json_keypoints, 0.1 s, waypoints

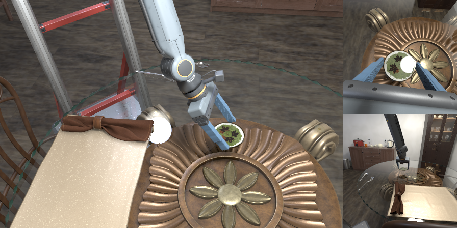R 749 115 825, 45 35 -83, 60 -80 -1, 102. Camera 1199 -381 1603, -58 38 -73, 58 81 -4
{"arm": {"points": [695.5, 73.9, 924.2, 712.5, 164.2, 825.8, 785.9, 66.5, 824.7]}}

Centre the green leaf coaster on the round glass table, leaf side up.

{"arm": {"points": [727.4, 39.1, 923.9, 753.7, 124.4, 824.9, 815.9, 26.5, 825.0]}}
